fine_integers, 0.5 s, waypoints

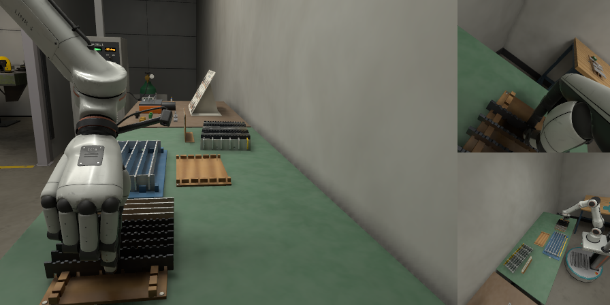R 473 -354 36, 1 0 -100, -19 -98 0, 0, tips 21 54 176, 23 79 178, 9 62 106, -14 57 94, -30 56 85. Base. Camera 482 -863 344, 33 91 -26, 94 -34 2
47289,-35377,3602,-31260,3049,-172,0,2130,5445,17595,2285,7892,17806,915,6156,10566,-1428,5713,9397,-2996,5554,8501,0,0,0

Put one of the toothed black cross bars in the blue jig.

47322,-35290,3621,-31246,3050,-169,0,2230,6390,17299,2442,6681,17454,914,6056,10066,-1428,5713,8997,-2996,5554,8101,0,-8,1
